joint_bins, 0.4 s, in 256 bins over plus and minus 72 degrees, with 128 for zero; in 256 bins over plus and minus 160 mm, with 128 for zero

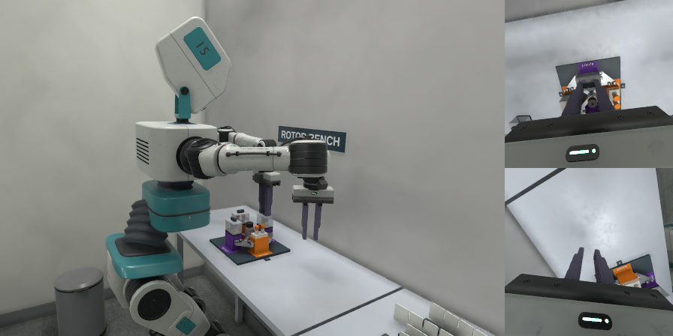R joints 108 67 -113 117 -87 82 -9, 397 -314 822, 0 0 -100, -84 54 0, 25. L joints 92 5 -92 93 -88 88 -91, 389 -54 829, 1 0 -100, 1 -100 0, 28. Torso joints 264. Base. Camera -306 -1068 1232, 52 84 -18, 85 -52 3

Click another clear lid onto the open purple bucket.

128 128 128 127 128 128 128 51 126 128 126 127 126 126 127 36 127 128 128 128
